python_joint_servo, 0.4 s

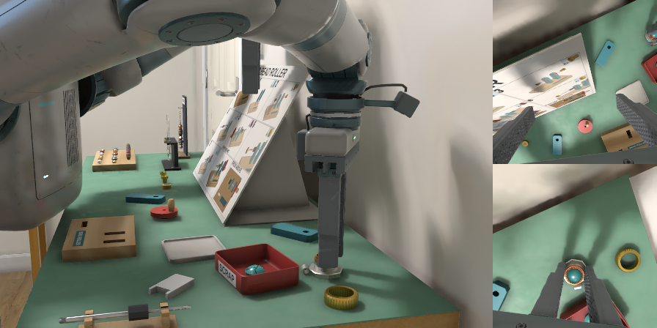R joints 110 37 -107 113 -78 80 -91, 547 -165 30, 0 0 -100, -28 -96 0, 29. L joints 120 29 -82 115 124 -98 91, 434 87 235, 0 0 -100, 0 -100 0, 128. Torso joints 576. Camera 468 -824 275, -5 98 -19, 100 5 0
right.servo_j([1.916, 0.644, -1.866, 1.974, -1.353, 1.391, -1.588])
right.gripper.move(0.029)
left.servo_j([2.091, 0.504, -1.424, 2.012, 2.156, -1.716, 1.587])
left.gripper.move(0.128)
torso.move(0.576)

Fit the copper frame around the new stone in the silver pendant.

right.servo_j([1.911, 0.641, -1.867, 1.974, -1.357, 1.388, -1.585])
right.gripper.move(0.044)
